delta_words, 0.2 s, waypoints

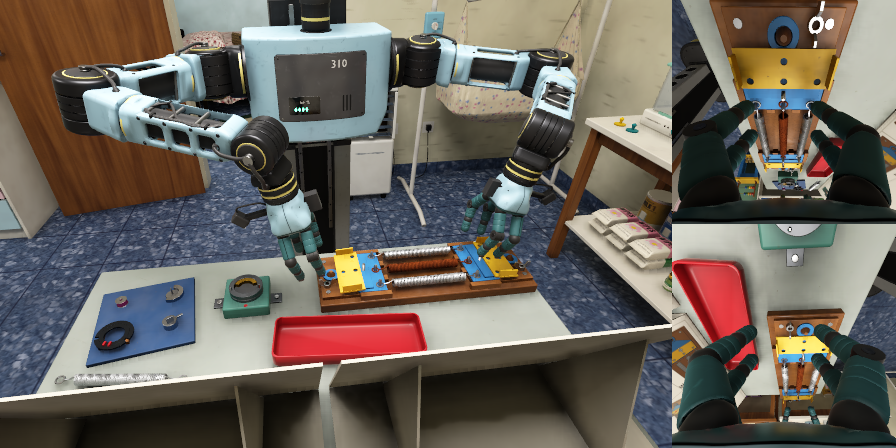R -53 444 546, 26 96 3, -9 -1 100, 58, tips 18 -36 131, 19 39 131, -19 40 131, -19 -39 131. L 279 465 625, -29 96 -4, 12 0 -99, 58, tips 19 35 131, 19 -39 131, -19 -39 131, -19 40 131. Base. Camera 535, -1 56 83, 100 1 0

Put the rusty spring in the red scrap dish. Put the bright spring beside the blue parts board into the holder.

R left 61 up 6 near 34 cw 1 tipleft 3 close 21t500512500i500488500m500488500r500512500 L left 22 up 2 near 3 tipright 4 close 21t500488500i500512500m500512500r500488500 B500500500
